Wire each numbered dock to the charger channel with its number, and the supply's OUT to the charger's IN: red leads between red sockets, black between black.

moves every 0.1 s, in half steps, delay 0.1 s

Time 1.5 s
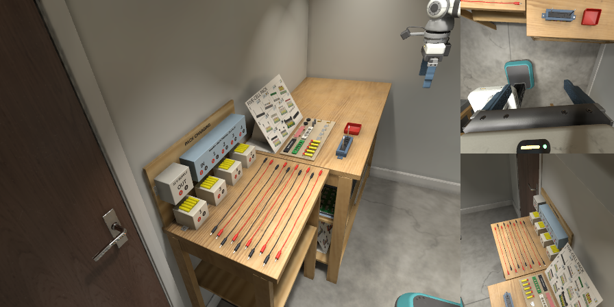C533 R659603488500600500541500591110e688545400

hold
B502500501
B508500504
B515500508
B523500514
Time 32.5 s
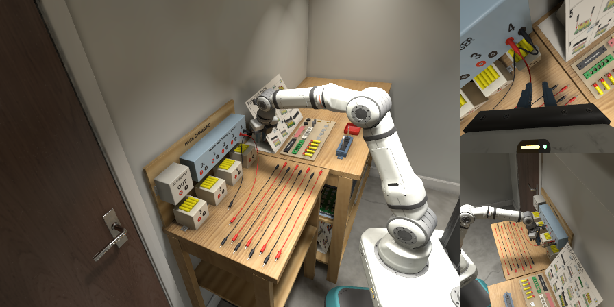C533 R517666518487594532593500537021e589595434

R530524468500540500500
R529526469500540500500
R527528475500538500500
R524534485498538499500
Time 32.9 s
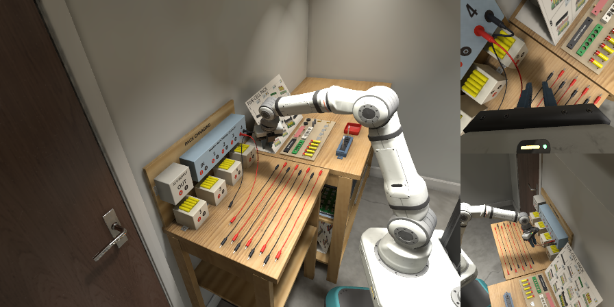C533 R523671512497594535600500509021e591593430

R520542496498540499500
R517548506500540500500
R515550511500540500500
R515550513500538500500
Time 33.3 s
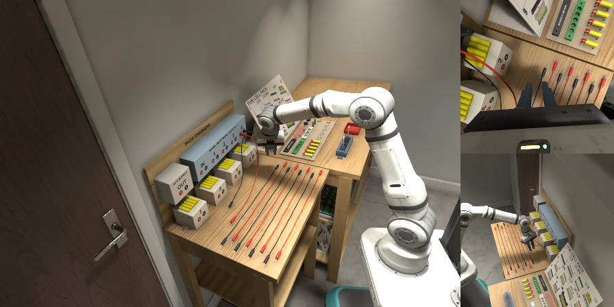C533 R526679512505594534599500484021e589594432

R514552515500538500500
R514554515500538500500
R514550515500534500500
R512544514500528500500
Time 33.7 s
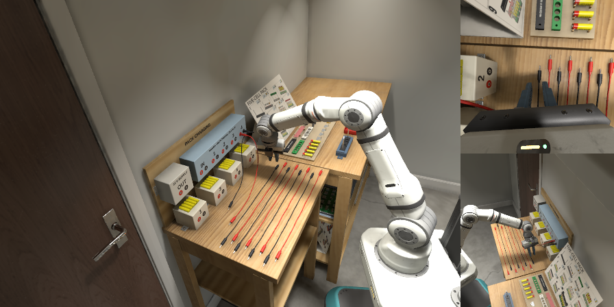C533 R529692515515594531589500455021e582599439

R508532509500518500500
R504520506500510500500
hold
R500502500500502500500
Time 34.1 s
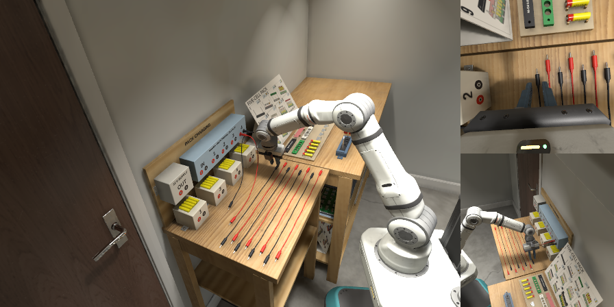C533 R531697517518594529584500446021e580602441

hold
hold
hold
R503508503
R505518504
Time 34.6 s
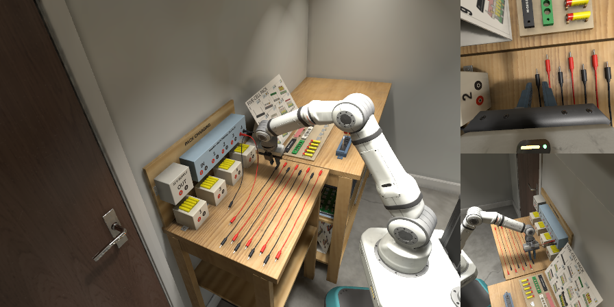C533 R530697516518594529584500446021e580602442

R506528506500498500500
R508530509
R508526509
R504516506
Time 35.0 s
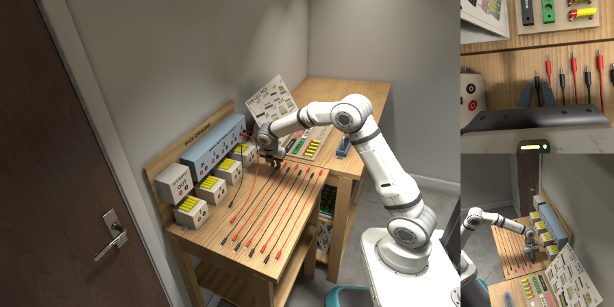C533 R532703518518594529585500447021e579603444

R502506501
hold
hold
R500500500500500500480
hold
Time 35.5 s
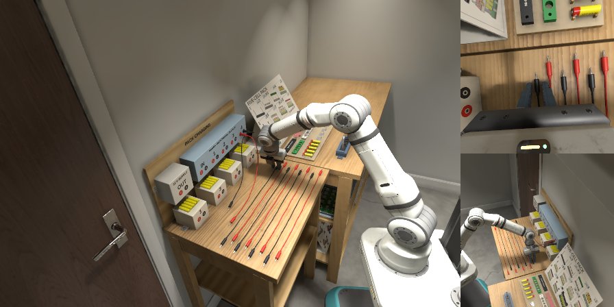C533 R532704518518594529585500447020e579603444

hold
hold
hold
hold
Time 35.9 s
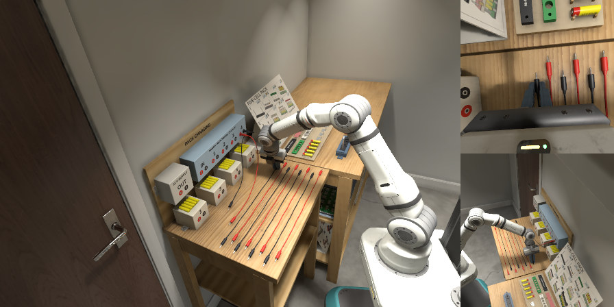C533 R532704518518594529585500447010e579603444

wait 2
R499494497500498500500
R497488495
R494474492500492500500
R493462489500486500500
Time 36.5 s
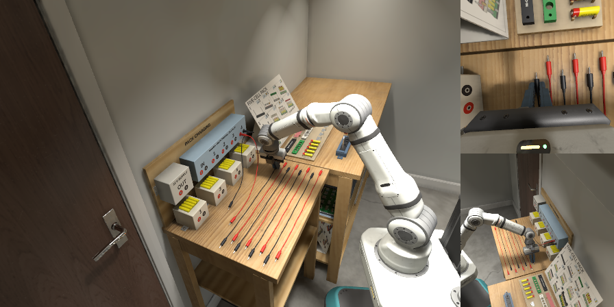C533 R532702518518594529585500448010e579603443

R490452486500476500500
R489446484500468500500
R487444483500464500500
R487442483500462500500
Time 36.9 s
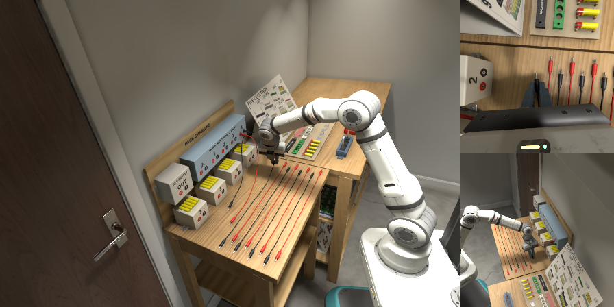C533 R529692515512594532594500465010e583599438

R484442484500462500500
R486444485500462500500
R487448487500462500500
R491450495500460500500
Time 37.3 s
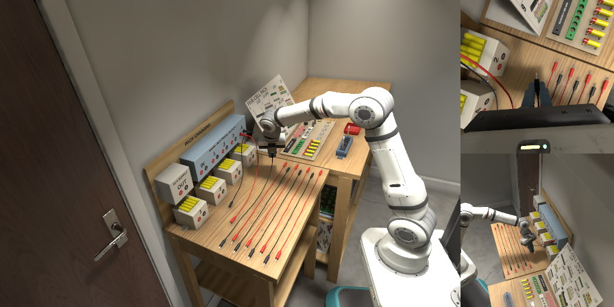C533 R526680511503594535600500492010e589594432

R494458506500460500500
R498468520500462500500
R502478532500462500500
R506486540500460500500
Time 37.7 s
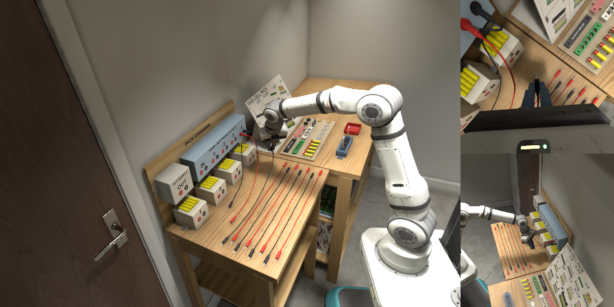C533 R525672515492594534597500524010e593592431

R505490542500460500500
R501496540500462500500
R497508535500462500500
R491522529500460500500
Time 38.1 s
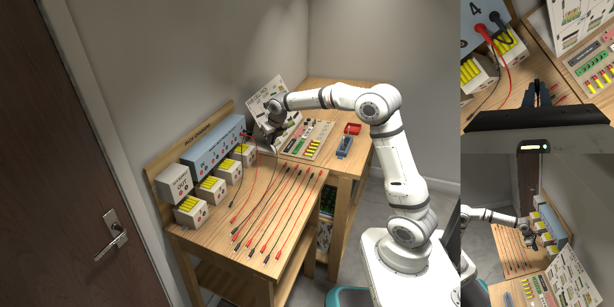C533 R526671523483594529586500550010e594594436

R482536522502460501500
R478548516502462501500
R475554513500462500500
R473554512500464500500
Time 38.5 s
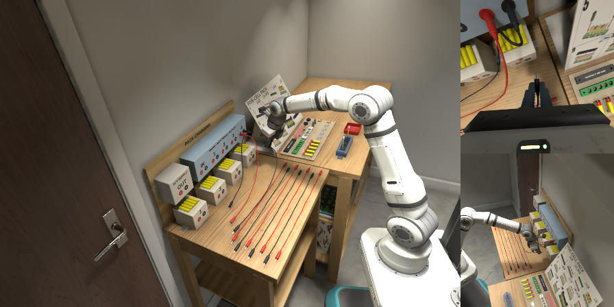C533 R522680527475594524569500572010e590598442

R473556512500470500500
R475558511500476500500
R477552512500482500500
R482540511500488500500
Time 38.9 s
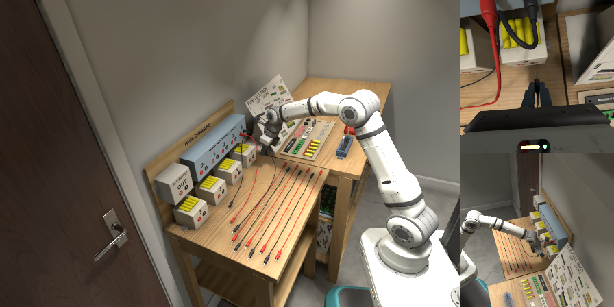C533 R516692529471594519554500584010e586603449

R487526506
R492514504
hold
hold
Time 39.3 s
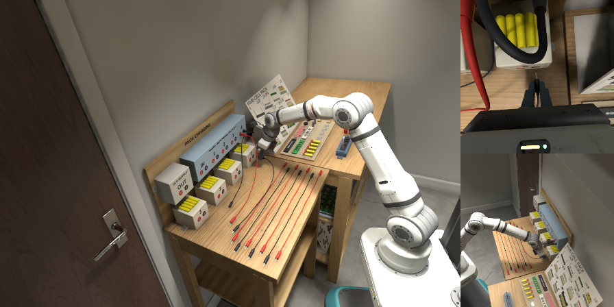C533 R514696530471594518552500585010e584605451

hold
R500500500
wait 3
R495498503
R489498507
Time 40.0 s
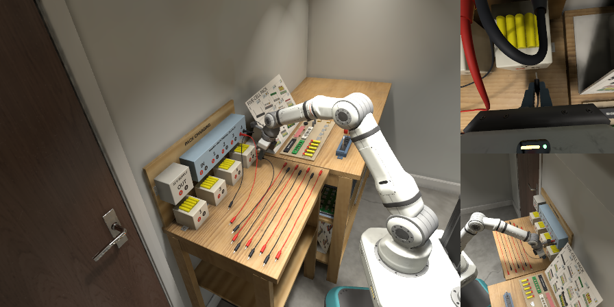C533 R514696531471594518553500585010e583606451

R484500510
R484502510
R484500510
R484498511
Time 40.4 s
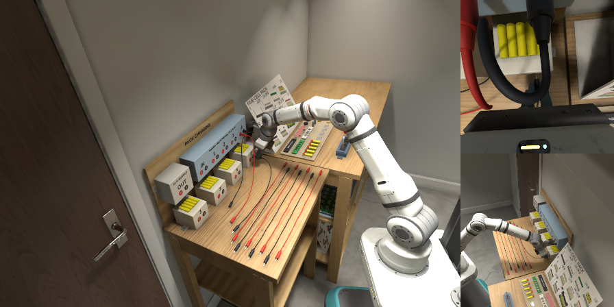C533 R511696532471594517552500585010e581608453

R481498513
R482498511
R481498513503500503500
R479498512
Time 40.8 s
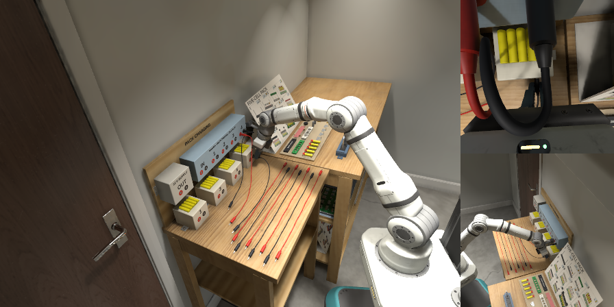C533 R510696533472595517552500585010e580609454

hold
R487498508
R494498504
R503498499
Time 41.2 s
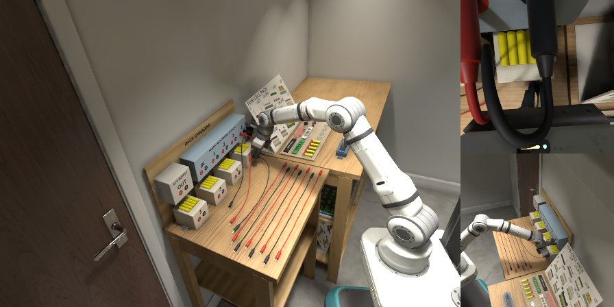C533 R509696533472594517552500585010e580610455

hold
hold
hold
R500498500
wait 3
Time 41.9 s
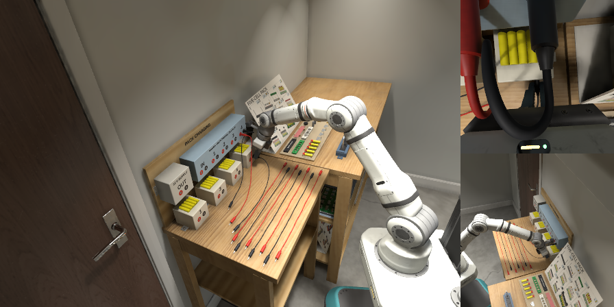C533 R509696533471594518552500585010e580609454

R500498500500500500511
hold
hold
hold
R503498499
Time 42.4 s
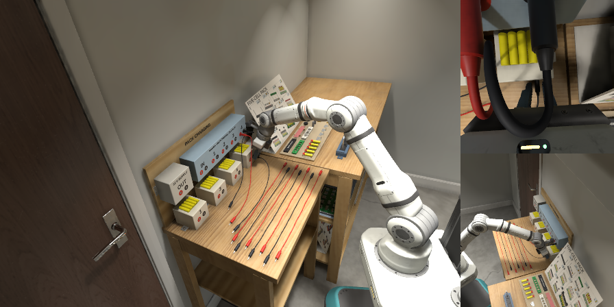C533 R509696533471594518552500585021e580609454

R505492497
R508480496500502500500
R513468494500508500500
R518456491500516500500
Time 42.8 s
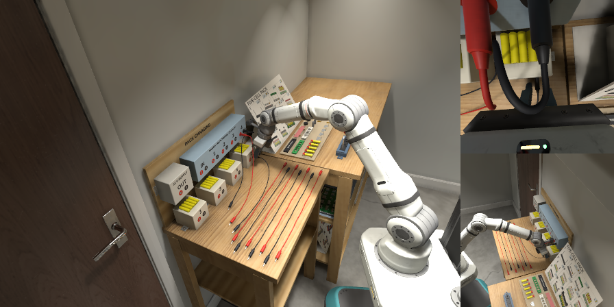C533 R511692533471594519554500584021e582607452

R523446488500524500500
R525442487500530500500
R525440487500534500500
R525440489500538500500
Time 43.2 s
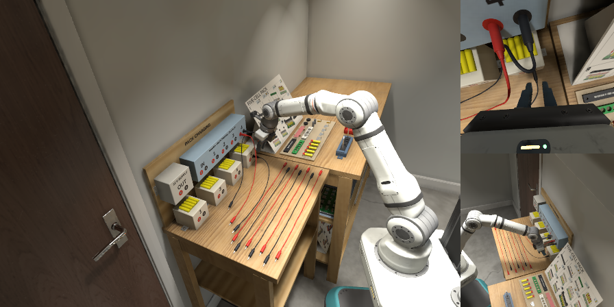C533 R516681530475594525570500571021e586601446

R525440489500540500500
R525446487500538500500
R528456484498538499500
R530472480498538499500
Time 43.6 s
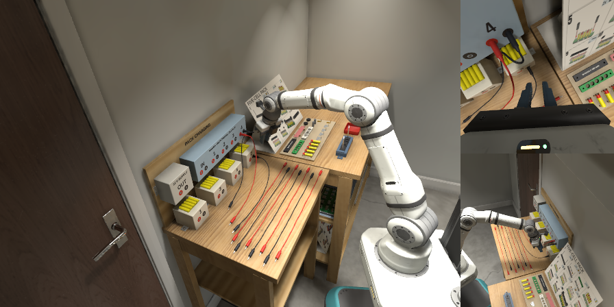C533 R521669527483594530587500549021e590597440

R531492476500540500500
R532508473500540500500
R533522471500538500500
R533528469500538500500
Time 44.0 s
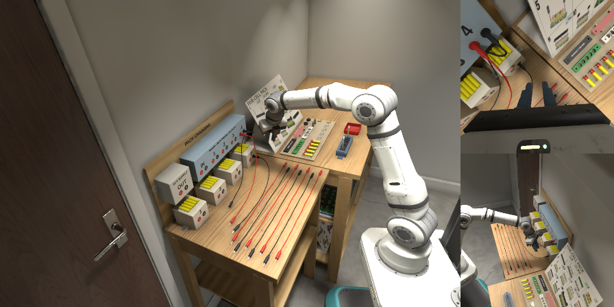C533 R528670522492594534598501522021e593594434

R533530469500538500500
R532530473500540500500
R528534478498540499500
R526538485498538499500
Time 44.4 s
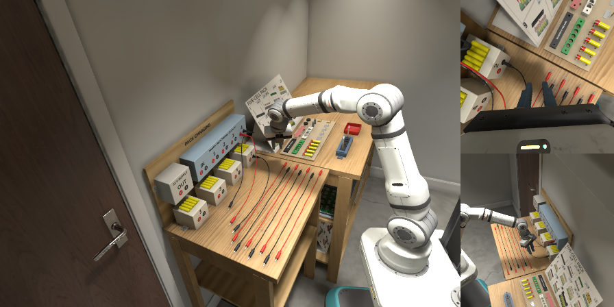C533 R534677516502594535600501494021e594592432

R523544495500538500500
R519550506500538500500
R515554511500538500500
R514554515500536500500
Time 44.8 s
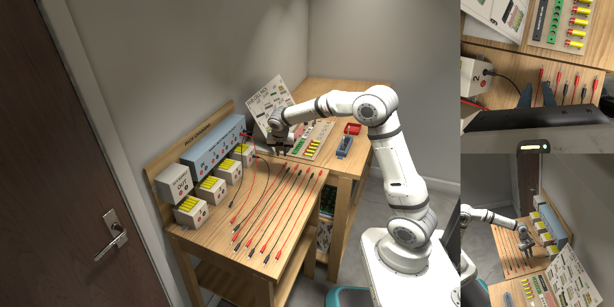C533 R538687517511594533594501467021e590595435

R512550514500532500500
R509540511500526500500
R506528508500518500500
R505518504500510500500
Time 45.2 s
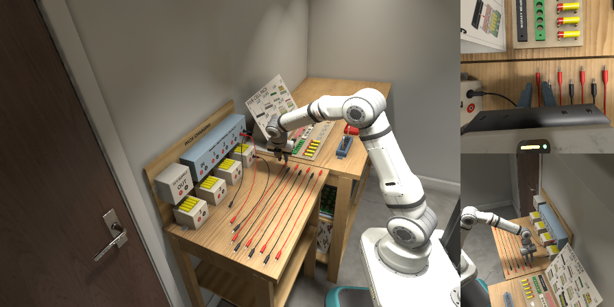C533 R540695519517594530587500450021e587598439

hold
hold
hold
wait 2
R503508505
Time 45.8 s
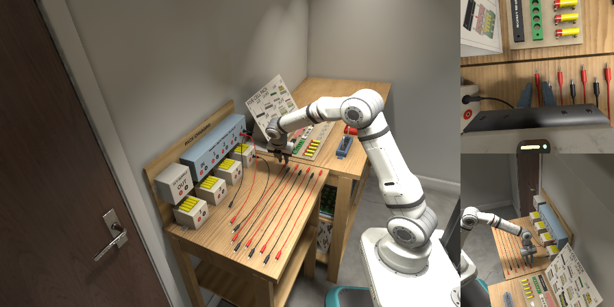C533 R541697519518594530585500448021e586599441

R506518508
R507528511
R508530509
R506526508
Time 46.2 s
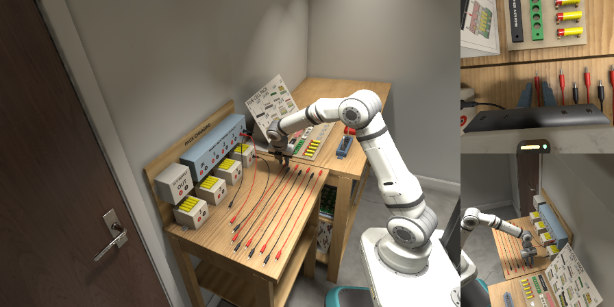C533 R542702521518594529585500448021e585600443

R503516505
R501506503
hold
R500502500500500500479
hold
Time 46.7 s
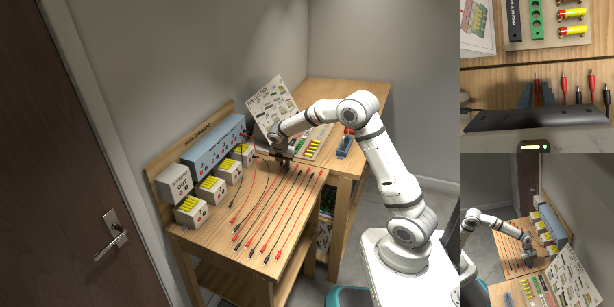C533 R542704522518594530585500448021e584601444

hold
hold
hold
hold
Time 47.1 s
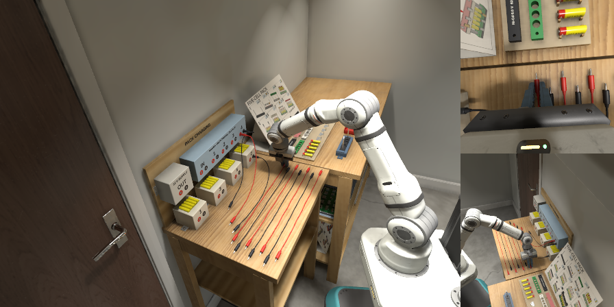C533 R543704522518594529585500448010e584601444

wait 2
R498496499
R497488497500498500500
R494474492500492500500
R493462489500486500500
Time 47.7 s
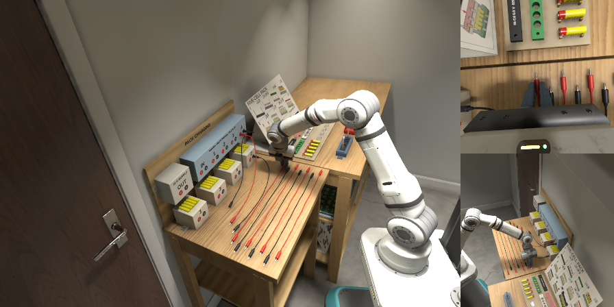C533 R542701521517594530587500450010e585600443

R490454486500478500500
R488450486500470500500
R488446486500464500500
R488446486500462500500
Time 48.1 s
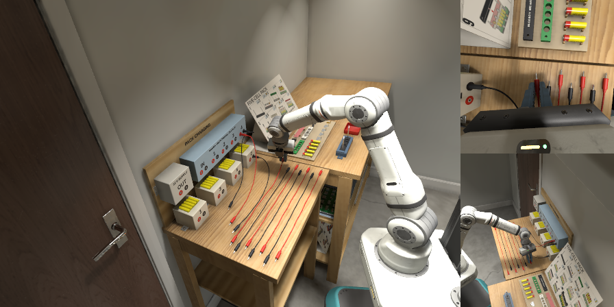C533 R539691518511594533595500468010e590596437

R486448485500462500500
R486450485498460499500
R483452488498460499500
R479458493500462500500
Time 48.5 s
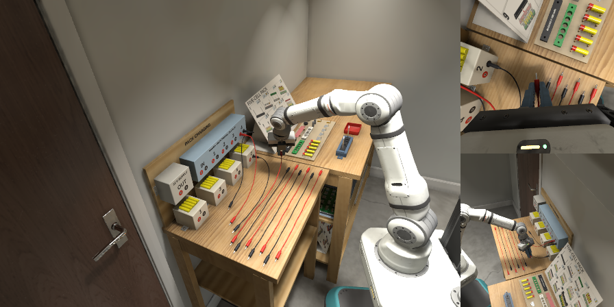C533 R536681515501594534600500497010e594592431

R471464499500462500500
R465468505500462500500
R463472509500462500500
R463476509500460500500
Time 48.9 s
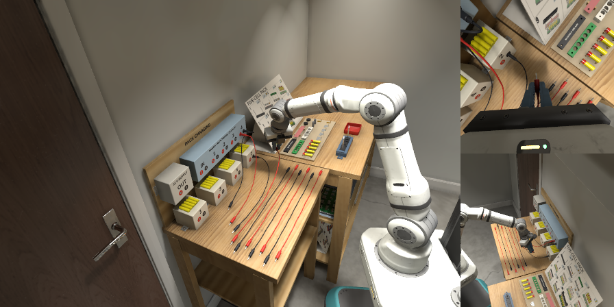C533 R530674516492594533597500524010e595592431

R463482509500460500500
R463490509500462500500
R467506510501462503500
R472524510499460502500
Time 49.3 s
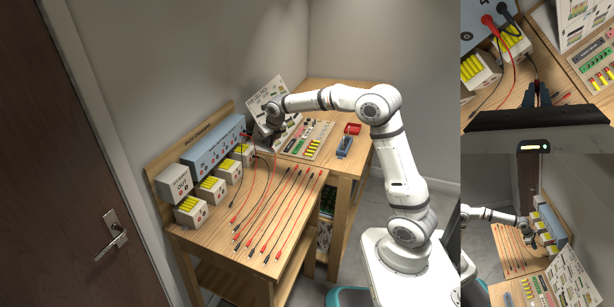C533 R522672518483594530586500550010e593593434

R475538511500460500500
R475546513500462500500
R475552511500464500500
R475552511500464500500
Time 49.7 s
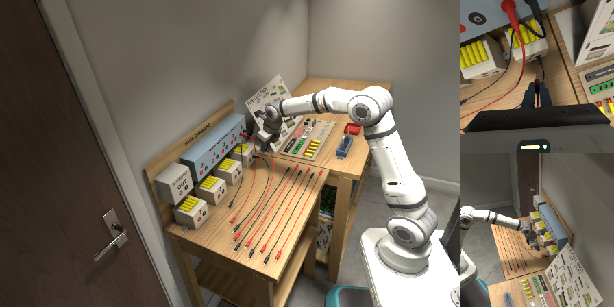C533 R517681520475594523569500572010e589597439

R475554511500468500500
R475556513502476501500
R479550512502484501500
R482540509500488500500
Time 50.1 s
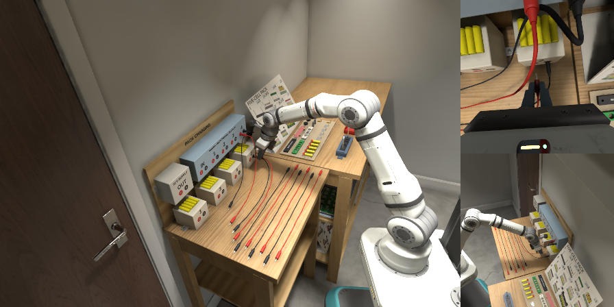C533 R512692523471594519555500584010e584602446

R489526507
R492516504
hold
hold
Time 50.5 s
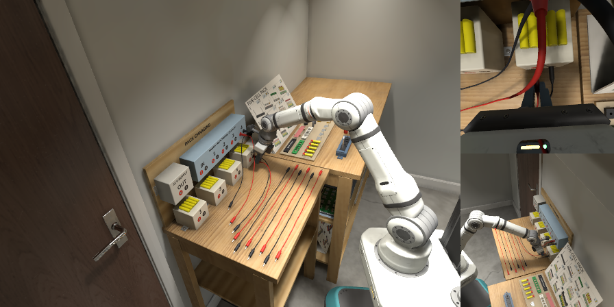C533 R510696524471594518552500585010e582604448

hold
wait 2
R494500504
R489500507
R487500508
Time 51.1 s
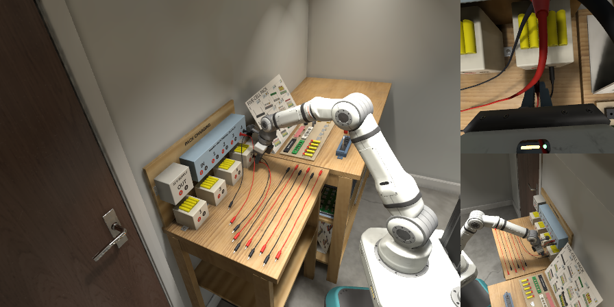C533 R509696524471594518552500585010e581605449

R485498508
R484498510
R482500511
R482500511
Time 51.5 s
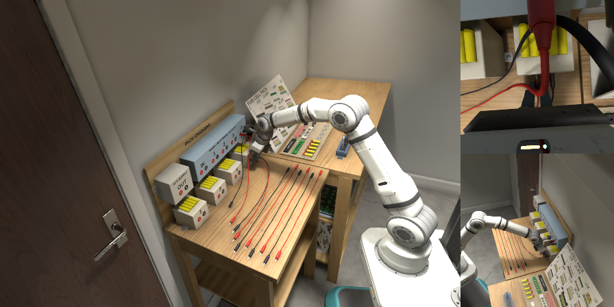C533 R507696526471594518552500585010e580606450

R482500511501500503500
R484500510
R487500508
hold
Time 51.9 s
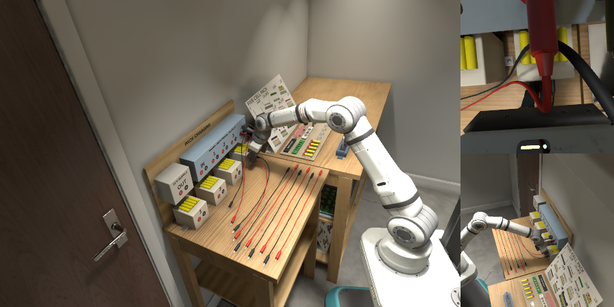C533 R505696527471594517552500585010e578608451

hold
R495500503
R503500499
hold
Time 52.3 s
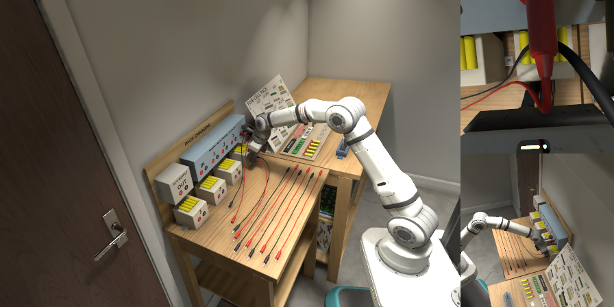C533 R505696527471594518552500585010e579607451

R503500497
hold
hold
R500498500500500500500
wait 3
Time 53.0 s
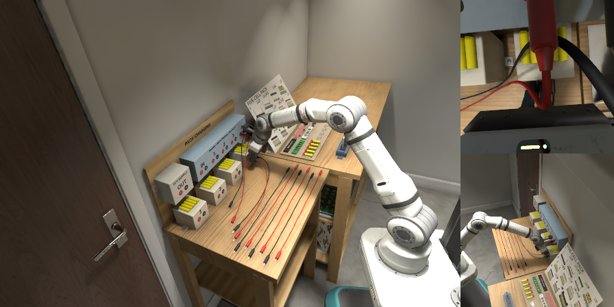C533 R505696527470594518552500585010e579607451

R500500500500500500511
hold
hold
hold
R503496499
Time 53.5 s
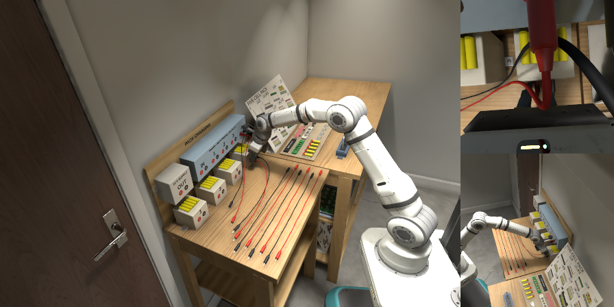C533 R505696527470594518552500585021e579607451

R505490497
R510478495500496500500
R516460490501490498500
R521442486501484498500
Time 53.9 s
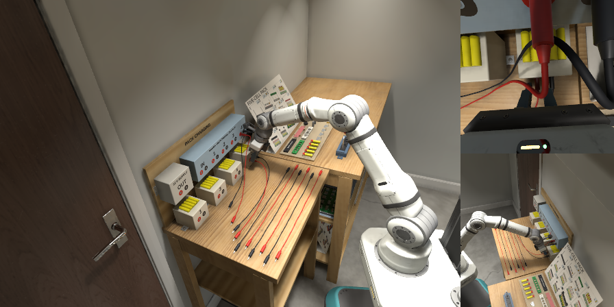C533 R507692526470594518550500587021e581605449

R527426482503476499500
R530418478503468499500
R531416476503462499500
R522422471503460499500
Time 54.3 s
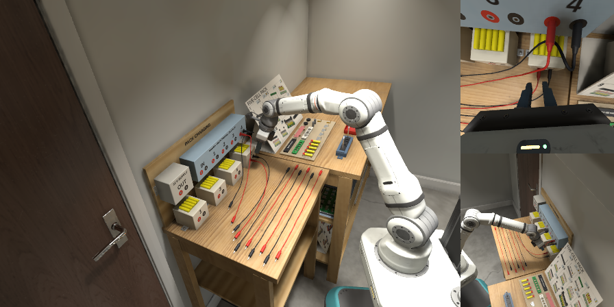C533 R512675521467594513530498595021e588599443

R508440463503460499500
R493462451503460499500
R477486442503460499500
R466500436504460499500
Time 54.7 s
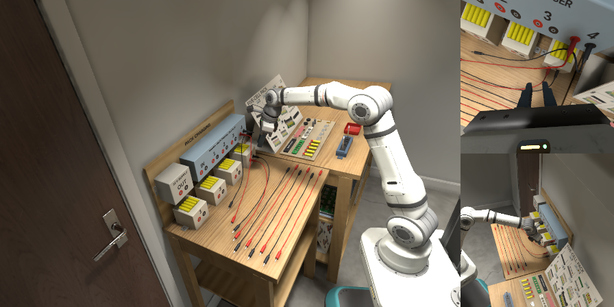C533 R512667512466594505501495600021e591596438

R461512433504460499500
R459518432503462499500
R459520434503462499500
R461520433504460499500
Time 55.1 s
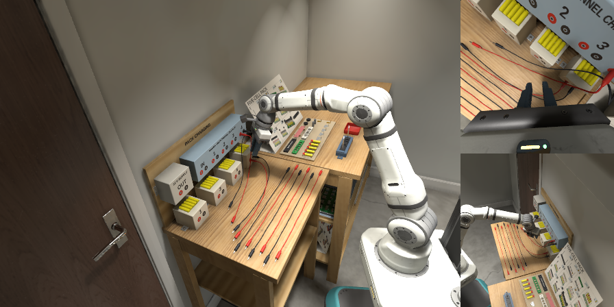C533 R503670498466594498473492596021e588596435

R461520433504460499500
R461520433503460499500
R460522434503460499500
R460520434503460499500
